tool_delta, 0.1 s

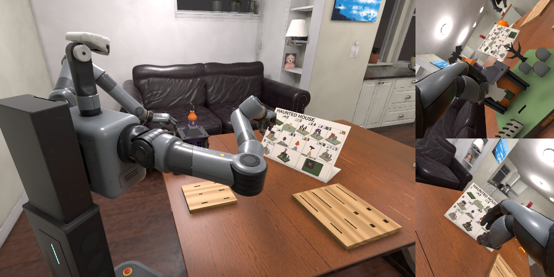R 268 400 971, 23 94 25, 63 -34 70, 23, tips 16 27 124, 25 67 125, 6 66 125, -13 40 66. L -207 508 1221, 40 86 33, -89 44 -8, 0, tips 21 -55 117, 26 -71 125, 6 -68 124, -13 -40 66. Base. Camera 673, 0 42 91, 100 -1 0

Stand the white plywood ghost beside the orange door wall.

R501500500500500500501t500500500i500501500m500501500r500500500 L510517531499500500500t501495497i500505500m500503499r500500500 B500500500
